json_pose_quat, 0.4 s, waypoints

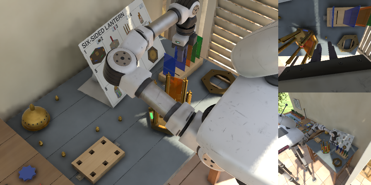R 581 -356 214, -1 0 -100, 13 -99 0, 21. Base. Camera 74 600 1123, 41 -56 -72, -80 -60 1
{"arm": {"position": [0.581, -0.356, 0.214], "rotation": [0.001, -0.998, -0.066, 0.004], "gripper": 0.021}, "base": [0.000, 0.000, 0.000]}

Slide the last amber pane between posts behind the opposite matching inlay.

{"arm": {"position": [0.639, -0.495, 0.190], "rotation": [-0.001, -1.000, 0.027, 0.002]}}
